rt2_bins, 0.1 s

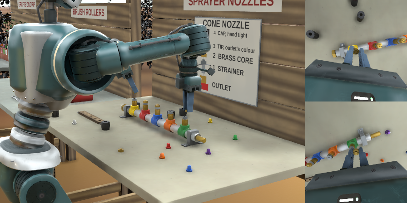R 509 -67 130, 1 0 -100, -15 -99 0, 18. L 510 325 135, 40 -17 -90, -40 -92 0, 18. Base. Camera -441 -1351 499, 52 83 -21, 85 -53 0

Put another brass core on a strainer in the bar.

0 129 131 126 128 128 128 254 125 131 126 128 128 128 255 128 128 128
